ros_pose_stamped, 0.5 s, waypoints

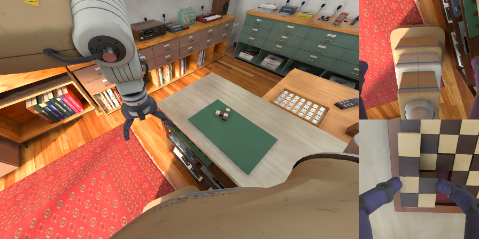R -61 -741 62, 0 0 -100, -22 97 0, 40, tips 0 -29 145, 0 28 146. L 347 -25 235, 0 0 -100, 0 -100 0, 126, tips 0 75 146, 0 -74 147. Base. Camera 99 -49 582, 58 -21 -79, -36 -93 -1
right_pose: {position: {x: -0.0609, y: -0.7408, z: 0.0619}, orientation: {x: 0.112, y: -0.994, z: -0.001, w: 0.002}}
right_gripper: {position: 0.0402}
right_thumb: {thumb_x: 0.0000, thumb_y: -0.0291, thumb_z: 0.1452}
right_index: {index_x: 0.0000, index_y: 0.0278, index_z: 0.1458}
left_pose: {position: {x: 0.3469, y: -0.0254, z: 0.2346}, orientation: {x: -1.000, y: -0.001, z: 0.001, w: 0.001}}
left_gripper: {position: 0.1261}
left_thumb: {thumb_x: 0.0000, thumb_y: 0.0746, thumb_z: 0.1460}
left_index: {index_x: 0.0000, index_y: -0.0741, index_z: 0.1465}
base: {forward: 0.0000, left: 0.0000, turn_left: 0.000}

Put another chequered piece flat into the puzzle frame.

right_pose: {position: {x: -0.0597, y: -0.7402, z: 0.0546}, orientation: {x: 0.113, y: -0.994, z: -0.006, w: -0.005}}
right_gripper: {position: 0.0253}
right_thumb: {thumb_x: 0.0000, thumb_y: -0.0001, thumb_z: 0.1339}
right_index: {index_x: 0.0000, index_y: -0.0147, index_z: 0.1254}
left_pose: {position: {x: 0.3465, y: -0.0252, z: 0.2345}, orientation: {x: -1.000, y: 0.000, z: 0.002, w: 0.002}}
base: {forward: 0.0000, left: -0.0001, turn_left: 0.001}
